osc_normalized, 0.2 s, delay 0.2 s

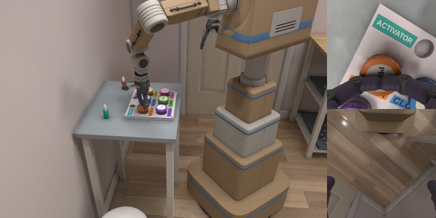R 359 -24 938, -2 0 -100, 0 100 0, 126, tips 0 -74 146, 0 74 147. L 148 560 821, 0 0 -100, 99 -12 0, 0, tips 0 6 126, 0 -7 127. Base. Camera -885 1088 1559, 71 -44 -54, -54 -84 -2

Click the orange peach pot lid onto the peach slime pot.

[0.001, 0.011, 0.000, 0.000, 0.000, 0.000, -1.00, 0.000, 0.000, 0.000, 0.000, 0.000, 0.000, 0.055, -0.030, 0.102, 0.000, 0.000, 0.000, 1.00, 0.000, 0.000, 0.000, 0.000, 0.000, 0.000, 0.000, 0.000, 0.000]
